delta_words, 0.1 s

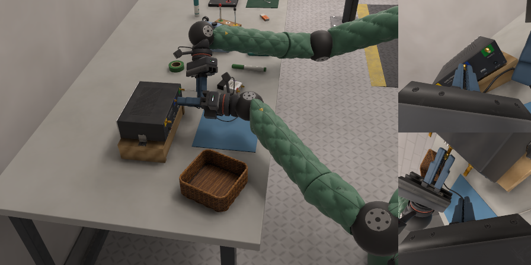R -44 768 1097, -5 70 -71, -65 52 56, 2. L -103 734 1029, -98 0 21, 13 79 60, 8. Camera 1710, -4 64 77, 100 7 0

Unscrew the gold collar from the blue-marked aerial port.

R right 0 tipaway 0 close 2 L up 1 tipaway 23 tipright 5 close 8
